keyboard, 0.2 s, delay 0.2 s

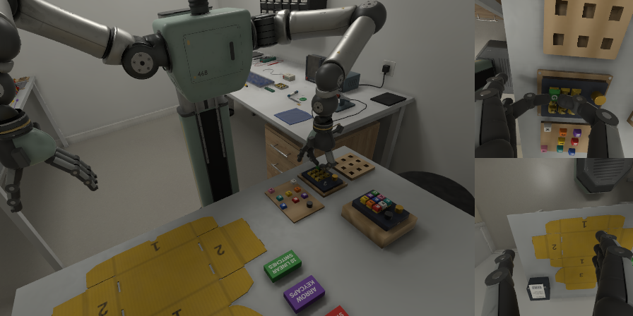R -430 341 428, 0 100 0, 89 0 46, 126, tips 0 -75 145, 23 74 147, 0 74 147, -23 74 147. L 226 570 737, 0 100 0, 47 0 -88, 9, tips 0 15 130, 23 -79 144, 0 -12 131, -23 -77 145. Base. Camera 603, -6 56 82, 99 10 0

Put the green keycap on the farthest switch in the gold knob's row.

L> z3 thumb 0 1 0 middle 0 -1 0
